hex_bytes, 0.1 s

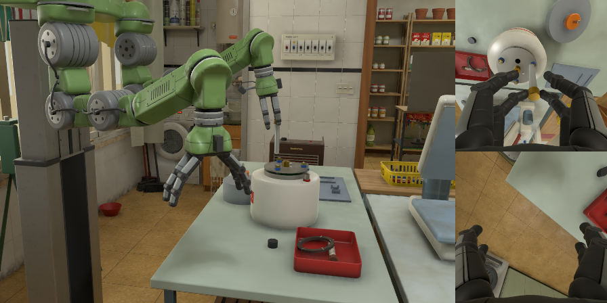R -37 275 828, 0 100 0, 88 0 47, 126, tips 19 -85 140, 18 85 140, -18 85 140, -18 -85 140. L 148 190 1328, 21 98 5, 3 -6 100, 40, tips 18 28 147, 18 -28 147, -18 -11 144, -18 22 146. Base. Camera 503, 0 21 98, 100 -1 0

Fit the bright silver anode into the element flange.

8008008008008008000008008008008008008008008008008008008008017D97FA81A7F4862AED800800800800800800800800800800800800800800800
